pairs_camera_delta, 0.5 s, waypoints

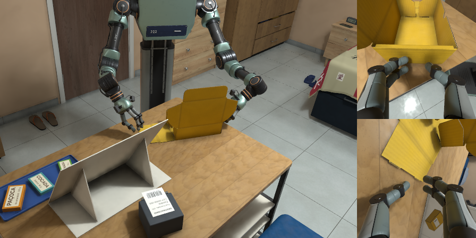R -191 38 1550, 51 84 17, 70 -29 -65, 26, tips 0 -22 145, 12 21 146, -12 21 147. L 206 -13 1684, -76 64 11, -31 -51 80, 34, tips 0 26 146, 12 -25 146, -12 -25 147. Base. Camera 955, 7 -83 -56

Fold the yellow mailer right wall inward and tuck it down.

R: position x=+4 y=+3 z=-1 rotation rx=+0.3 ry=-0.2 rz=+0.3 thumb thumb_x=+0 thumb_y=+0 thumb_z=+0 index index_x=+0 index_y=+0 index_z=+0 middle middle_x=+0 middle_y=+0 middle_z=+0 | L: position x=+4 y=+4 z=+0 rotation rx=+0.3 ry=-0.2 rz=+0.4 grip=+1 thumb thumb_x=+0 thumb_y=+0 thumb_z=+0 index index_x=+0 index_y=+0 index_z=+0 middle middle_x=+0 middle_y=+0 middle_z=+0 | base forward=+2 left=+1 turn_left=+0.0
